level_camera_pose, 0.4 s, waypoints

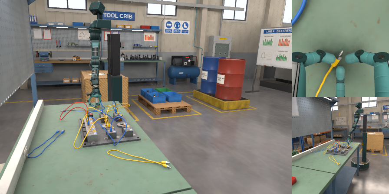R -433 559 1864, -9 99 -4, -42 0 91, 23, tips 0 -20 136, 17 10 136, -17 10 136. Base. Camera 1414, 1 24 97, 100 -2 0
R392640716491599496458500591023t500500500i500500500m500500500 B500500500

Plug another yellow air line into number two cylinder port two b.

R385616719492599493461503592024i501500500m499501501
